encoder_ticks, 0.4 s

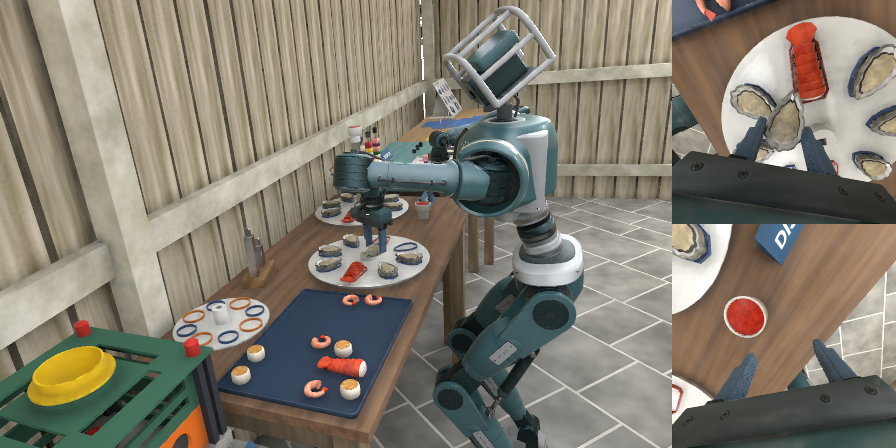R joints 84 99 -91 135 -94 83 -100, 276 -377 869, 1 1 -100, -70 -71 -2, 78. L joints 104 31 -112 116 -85 72 142, 377 93 866, 0 0 -100, 87 -50 0, 48. Torso joints 333. Base. Camera -68 1366 1446, 38 -86 -35, -92 -37 -10
2998,3177,1009,3580,975,2991,911,78,3229,2400,774,3370,1077,2864,3665,48,333,0,0,2048

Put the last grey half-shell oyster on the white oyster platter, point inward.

2996,3177,1006,3580,972,2987,910,78,3210,2212,812,3323,1088,2857,3696,43,335,0,0,2048
